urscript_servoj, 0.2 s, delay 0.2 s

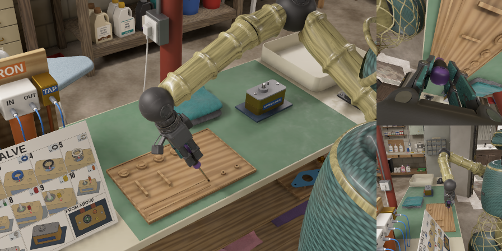R joints 117 4 75 103 118 99 6, 548 136 161, -3 -45 -89, 100 -8 0, 31. Torso joints 521. Base. Camera -243 816 1043, 61 -52 -60, -63 -77 3
servoj([2.0500, 0.0669, 1.3004, 1.8043, 2.0535, 1.7290, 0.1044])
rq_move(184)
set_torso([0.521])
set_base([0.000, 0.000, 0.0000])

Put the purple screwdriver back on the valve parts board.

servoj([2.0355, 0.0753, 1.3148, 1.8104, 2.0295, 1.6729, 0.1145])
rq_move(196)
set_base([0.000, 0.000, -0.0002])
